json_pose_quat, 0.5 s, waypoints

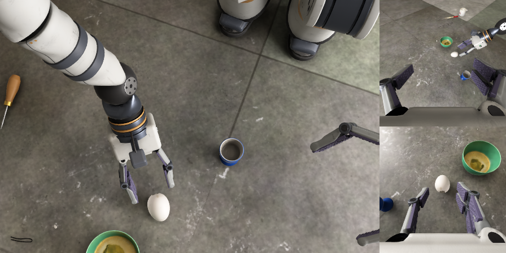R 477 -109 73, 48 37 -80, 62 -79 0, 62. L 421 167 302, 52 -61 -60, -74 -67 4, 120. Camera 560 15 857, -27 -12 -96, -36 93 -1
{"right": {"position": [0.477, -0.109, 0.073], "rotation": [0.104, -0.895, -0.310, -0.302], "gripper": 0.062}, "left": {"position": [0.421, 0.167, 0.302], "rotation": [0.199, 0.822, -0.354, 0.401], "gripper": 0.120}}

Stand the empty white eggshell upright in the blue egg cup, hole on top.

{"right": {"position": [0.496, -0.094, 0.039], "rotation": [0.105, -0.894, -0.310, -0.305], "gripper": 0.052}}
